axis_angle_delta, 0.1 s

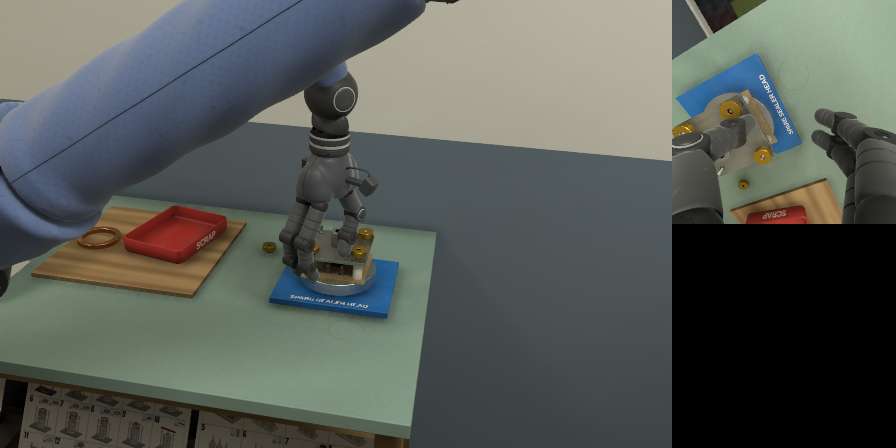R 345 -677 107, 1 0 -100, -64 77 -1, 71, tips 0 -46 176, 15 48 178, -15 48 178. Base. Camera -600 -508 620, 89 -17 -43, -17 -98 4

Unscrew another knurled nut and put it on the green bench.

position: -1.6 -2.3 0.0; rotation: 0.28 0.29 -0.92 0.6; gripper: 7.3; thumb: 0.0 -0.2 0.0; index: 0.0 0.0 0.0; middle: 0.0 0.0 0.0
base: 0.0 0.0 0.0
